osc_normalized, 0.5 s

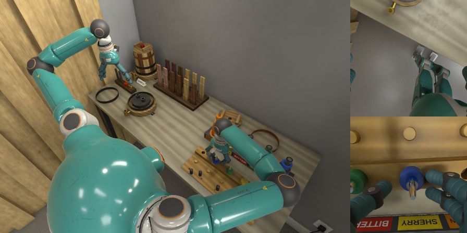R 439 -123 879, 0 0 -100, 1 100 0, 40, tips 0 -29 146, 12 28 146, -12 28 147. L 306 399 1173, 0 0 -100, 42 -91 0, 126, tips 0 75 145, 12 -74 147, -12 -74 147. Base. Camera -46 -370 1726, 47 51 -72, 70 -72 -5

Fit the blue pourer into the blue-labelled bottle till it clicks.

[0.000, -0.002, -0.075, 0.000, 0.000, 0.000, 0.62, 0.000, 0.051, 0.000, 0.000, -0.039, 0.000, 0.000, -0.048, 0.000, 0.000, 0.000, 0.000, 0.000, 0.000, 0.000, -1.00, 0.000, 0.000, 0.000, 0.000, 0.000, 0.000, 0.000, 0.000, 0.000, 0.000, 0.000, 0.000]
